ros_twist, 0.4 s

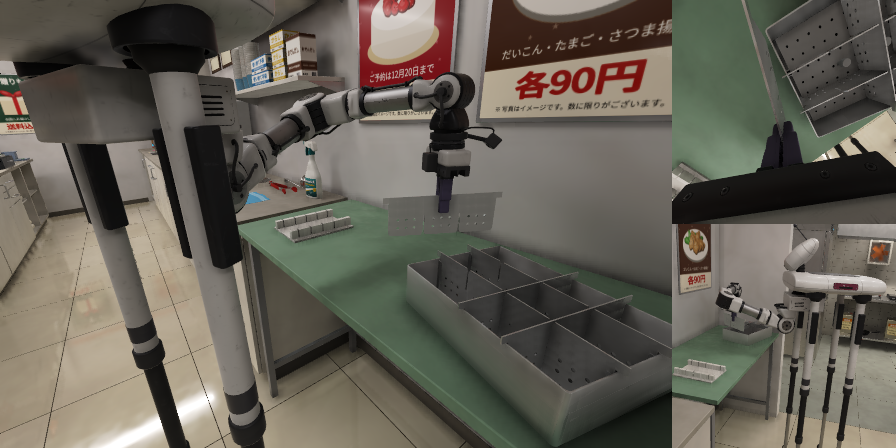R 536 -350 186, 0 0 -100, -80 -60 0, 2. Base. Camera -109 -502 376, 79 52 -33, 54 -84 -4

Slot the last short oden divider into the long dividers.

twist: {linear: {x: -0.114, y: -0.195, z: -0.001}, angular: {x: 0.00, y: 0.01, z: 0.50}}
gripper: {position: 0.000}
cmd_vel: {linear: {x: 0.000, y: 0.000}, angular: {z: 0.000}}
